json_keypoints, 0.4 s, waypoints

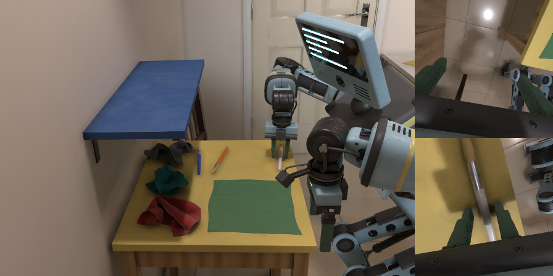R 411 -137 15, 1 0 -100, -99 14 -1, 34. L 391 453 159, 0 0 -100, 0 -100 0, 110. Base. Camera 561 1156 715, 8 -90 -44, -100 -6 -5
{"right": {"points": [409.9, -137.8, 134.8, 438.0, -140.9, 15.1, 384.5, -133.6, 14.6]}, "left": {"points": [390.6, 453.3, 279.1, 390.7, 388.2, 159.1, 390.6, 518.2, 159.0]}, "base": [0.0, 0.0, 0.000]}

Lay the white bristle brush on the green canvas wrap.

{"right": {"points": [409.9, -137.8, 132.3, 435.2, -140.5, 12.5, 387.2, -133.9, 12.0]}, "base": [-0.1, -0.2, 0.000]}
